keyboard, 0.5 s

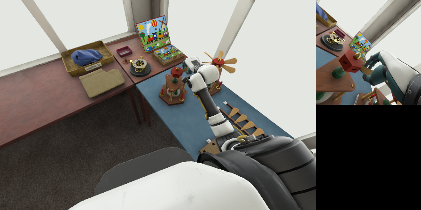R 173 498 593, -3 86 51, -33 -49 80, 20, tips 15 27 124, 24 61 125, 5 64 125, -10 43 56, -22 41 51. Base. Camera 732, 0 83 55, 100 0 0

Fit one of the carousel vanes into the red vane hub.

> d2 s19 e19 x15
